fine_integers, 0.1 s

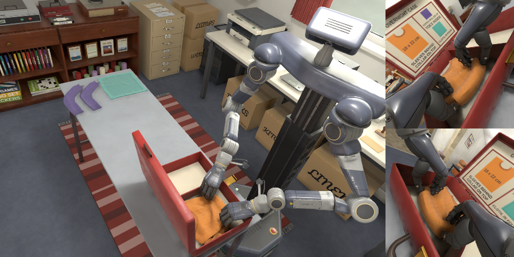R 418 -4 46, 17 9 -98, 86 47 19, 25, tips 15 27 124, 21 67 126, 4 66 125, -13 67 122, -28 69 109. L 426 125 46, 16 -10 -98, -84 50 -19, 25, tips 15 -26 124, 21 -67 125, 4 -66 125, -12 -67 121, -28 -69 109. Base. Camera 1015 454 1120, -49 -55 -68, -82 56 13
41793,-367,4581,15435,26089,2544,2460,1521,2695,12434,2116,6695,12557,411,6614,12537,-1267,6684,12171,-2760,6874,10917,42564,12465,4557,-14965,26437,-2604,2532,1476,-2619,12412,2099,-6677,12509,433,-6624,12486,-1228,-6667,12148,-2773,-6856,10945,0,0,0

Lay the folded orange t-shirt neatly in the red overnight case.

41837,-302,5039,15612,26383,1734,3232,1520,2307,12436,2114,7023,12555,412,7051,12536,-1267,7110,12171,-2760,7300,10916,42633,12457,5008,-15115,26705,-1723,3280,1478,-2226,12409,2099,-7050,12509,434,-7103,12486,-1228,-7162,12150,-2774,-7350,10944,2,-11,2
